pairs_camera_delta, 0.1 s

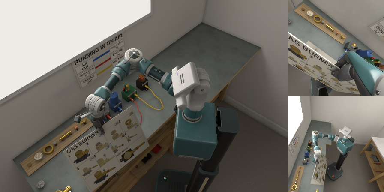R -221 185 1140, 34 84 43, -56 -18 81, 0, tips 15 38 125, 21 50 125, 4 51 124, -13 51 123, -28 51 109. Base. Camera 1227, -3 -64 -77

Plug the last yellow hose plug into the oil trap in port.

position x=+0 y=+0 z=+0 thumb thumb_x=+6 thumb_y=+42 thumb_z=-25 index index_x=-3 index_y=-22 index_z=-12 middle middle_x=+1 middle_y=-8 middle_z=-5 ring ring_x=+2 ring_y=-7 ring_z=-3 little little_x=+1 little_y=-2 little_z=+0 | base forward=+0 left=+0 turn_left=+0.0
